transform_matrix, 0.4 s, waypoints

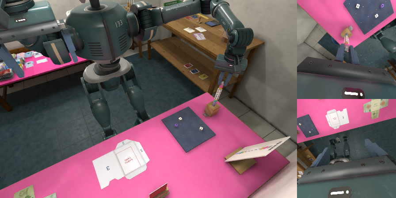R 416 -221 487, 0 0 -100, 0 -100 0, 110. L 483 385 218, 0 0 -100, -80 -60 0, 15. Base. Camera 817 -159 702, -61 31 -73, 47 88 -3
right matrix: 1.000 0.000 -0.001 0.416 0.000 -1.000 0.001 -0.221 -0.001 -0.001 -1.000 0.487; gripper: 0.110
left matrix: 0.600 -0.800 0.000 0.483 -0.800 -0.600 0.003 0.385 -0.002 -0.002 -1.000 0.218; gripper: 0.015
base: 0.000 0.000 0.000

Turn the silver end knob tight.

right matrix: 1.000 0.000 -0.001 0.416 0.000 -1.000 0.001 -0.220 -0.001 -0.001 -1.000 0.487
left matrix: 0.381 -0.925 0.000 0.483 -0.925 -0.381 0.003 0.386 -0.003 -0.002 -1.000 0.218; gripper: 0.011
